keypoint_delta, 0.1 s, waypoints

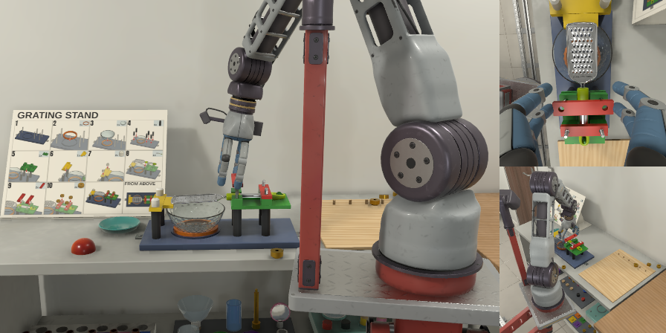R -45 292 1187, -18 98 -1, -5 0 100, 90, tips 19 -53 147, 18 53 147, -18 56 147, -18 -55 147. Base. Camera 1281, 0 22 97, 100 0 0

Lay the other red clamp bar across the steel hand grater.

R498509499502502507504500498t500500500i500500500m500483500r500516500 B500500500
